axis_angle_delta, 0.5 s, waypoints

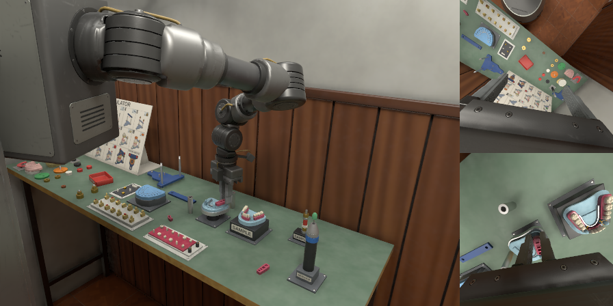R 481 -323 75, 0 0 -100, -62 -78 0, 16. L 561 293 428, 0 0 -100, 0 100 0, 110. Base. Camera -481 -556 587, 92 21 -34, 23 -97 2

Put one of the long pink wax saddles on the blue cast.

right position: 0.0 0.0 -0.7; rotation: 0.16 -0.70 -0.69 0.2; gripper: 1.1
left position: 0.0 0.0 0.0
base: 0.0 0.0 0.0
